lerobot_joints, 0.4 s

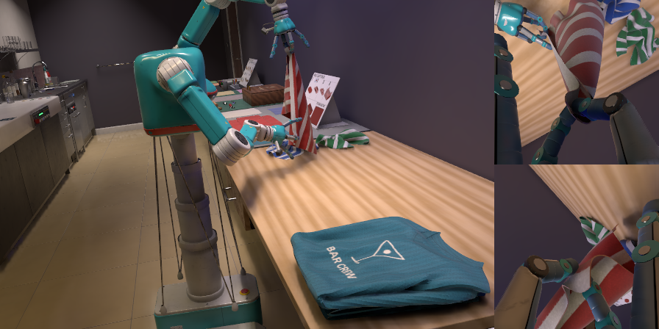R joints 28 36 -66 117 -28 -57 -15, 456 -83 926, 88 36 -32, -38 93 0, 0, tips 0 -7 120, 81 0 120, 0 4 119, -76 0 122. L joints 147 23 -129 73 -22 66 146, 476 0 1262, 19 -6 -98, -17 98 -9, 0, tips 0 3 118, 83 0 119, 0 -5 120, -75 0 122. Torso joints 521. Base. Camera 134 -1802 1357, 6 96 -29, 99 -10 -11
{"right_j1.pos": 27.6, "right_j2.pos": 36.5, "right_j3.pos": -66.1, "right_j4.pos": 117.3, "right_j5.pos": -27.6, "right_j6.pos": -56.6, "right_j7.pos": -14.9, "right_grip.pos": 0, "right_thumb_x.pos": 0.0, "right_thumb_y.pos": -7.0, "right_thumb_z.pos": 120.4, "right_index_x.pos": 80.9, "right_index_y.pos": 0.0, "right_index_z.pos": 120.0, "right_middle_x.pos": 0.0, "right_middle_y.pos": 3.9, "right_middle_z.pos": 119.2, "right_ring_x.pos": -75.5, "right_ring_y.pos": 0.0, "right_ring_z.pos": 121.9, "left_j1.pos": 146.7, "left_j2.pos": 22.6, "left_j3.pos": -129.1, "left_j4.pos": 73.0, "left_j5.pos": -22.1, "left_j6.pos": 65.7, "left_j7.pos": 145.7, "left_grip.pos": 0, "left_thumb_x.pos": 0.0, "left_thumb_y.pos": 3.1, "left_thumb_z.pos": 118.0, "left_index_x.pos": 82.8, "left_index_y.pos": 0.0, "left_index_z.pos": 118.9, "left_middle_x.pos": 0.0, "left_middle_y.pos": -5.3, "left_middle_z.pos": 120.3, "left_ring_x.pos": -74.7, "left_ring_y.pos": 0.0, "left_ring_z.pos": 121.7, "t1.pos": 520.8, "forward.pos": 0.0, "left.pos": 0.0, "turn_left.pos": 0.0}

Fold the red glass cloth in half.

{"right_j1.pos": 27.5, "right_j2.pos": 36.5, "right_j3.pos": -66.1, "right_j4.pos": 117.4, "right_j5.pos": -27.6, "right_j6.pos": -56.7, "right_j7.pos": -15.0, "right_grip.pos": 0, "right_thumb_x.pos": 0.0, "right_thumb_y.pos": 15.9, "right_thumb_z.pos": 101.5, "right_index_x.pos": 84.9, "right_index_y.pos": 0.0, "right_index_z.pos": 117.2, "right_middle_x.pos": 0.0, "right_middle_y.pos": -26.0, "right_middle_z.pos": 90.2, "right_ring_x.pos": -75.5, "right_ring_y.pos": 0.0, "right_ring_z.pos": 121.7, "left_j1.pos": 146.9, "left_j2.pos": 22.7, "left_j3.pos": -129.1, "left_j4.pos": 73.2, "left_j5.pos": -22.1, "left_j6.pos": 65.7, "left_j7.pos": 145.8, "left_grip.pos": 0, "left_thumb_x.pos": 0.0, "left_thumb_y.pos": -14.9, "left_thumb_z.pos": 102.8, "left_index_x.pos": 85.1, "left_index_y.pos": 0.0, "left_index_z.pos": 117.2, "left_middle_x.pos": 0.0, "left_middle_y.pos": 24.7, "left_middle_z.pos": 91.0, "left_ring_x.pos": -75.4, "left_ring_y.pos": 0.0, "left_ring_z.pos": 121.6, "t1.pos": 520.8, "forward.pos": -1.3, "left.pos": 0.0, "turn_left.pos": 0.0}
